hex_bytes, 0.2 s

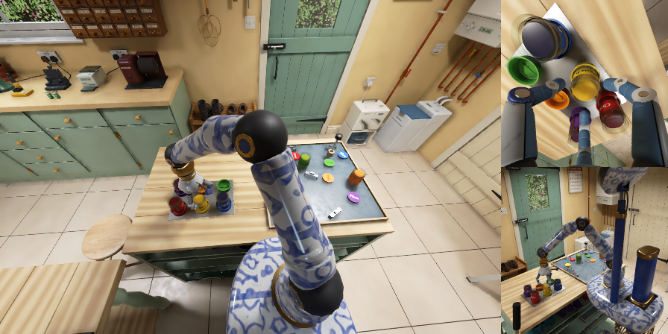R -218 637 377, 1 100 2, -89 2 -45, 66, tips 0 -41 146, 35 20 146, -35 20 146. Base. Head -4 50. Camera 742, 0 77 64, 100 0 0

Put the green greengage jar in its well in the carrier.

7F970472A8007F981F829800800800800800800800800800800800800800800
